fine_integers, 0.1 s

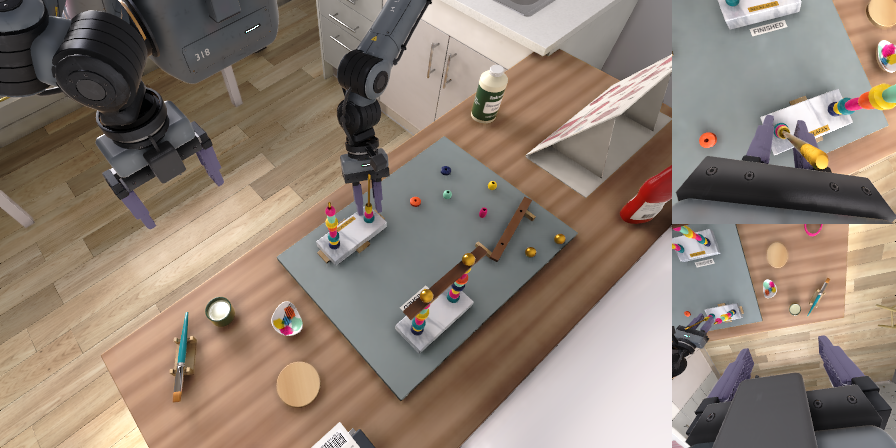R 530 -313 432, 0 0 -100, 0 -100 0, 94. L 537 21 88, 43 -25 -87, -50 -86 0, 30. Base. Camera 949 -357 894, -44 31 -84, 64 77 -6
53036,-31325,43182,31411,6,11,9400,53690,2070,8839,28109,-7618,7520,3012,0,0,0

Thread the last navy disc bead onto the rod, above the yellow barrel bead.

53036,-31328,43188,31411,6,11,9400,53496,2128,8938,28093,-7623,7543,3012,-1,14,-1
